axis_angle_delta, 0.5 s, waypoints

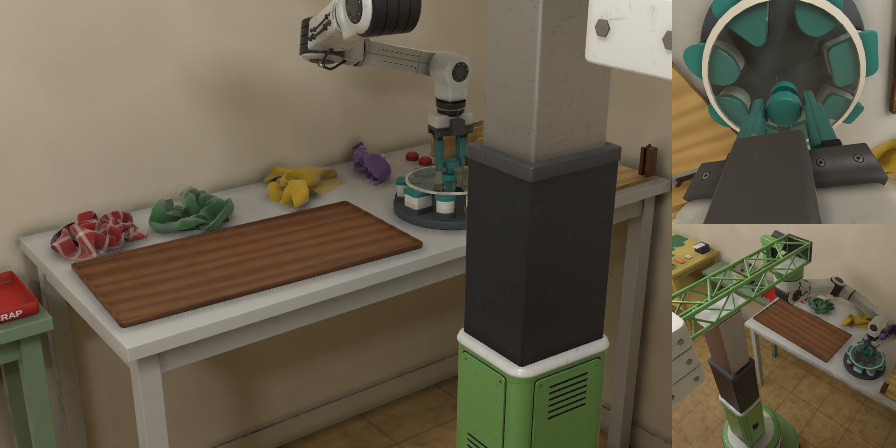R 634 -386 122, 0 0 -100, 19 98 0, 45. Base. Camera -1069 922 810, 80 -47 -37, -51 -86 -3

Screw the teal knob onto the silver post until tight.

position: 0.1 0.0 0.0; rotation: 0.00 0.00 1.00 62.4
base: 0.0 0.0 0.0
